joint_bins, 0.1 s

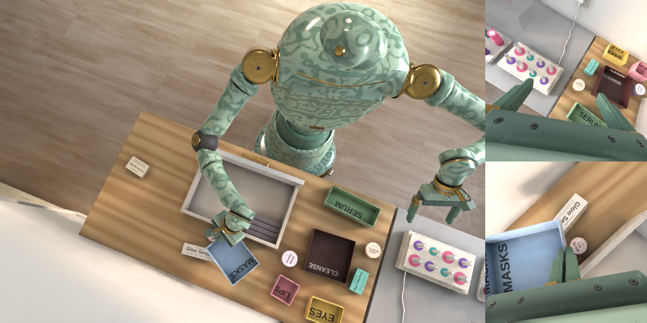R joints 58 34 -44 90 70 -125 -60, 605 -321 884, 34 -34 -88, -72 -70 0, 2. L joints 61 71 -35 135 95 -110 -87, 482 323 1056, 64 4 -77, 8 -100 1, 110. Torso joints 286. Base. Camera 629 -227 2094, -25 -3 -97, -11 99 -1

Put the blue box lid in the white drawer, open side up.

124 130 130 137 141 108 157 0 128 128 128 128 128 128 128 255 128 128 128 128
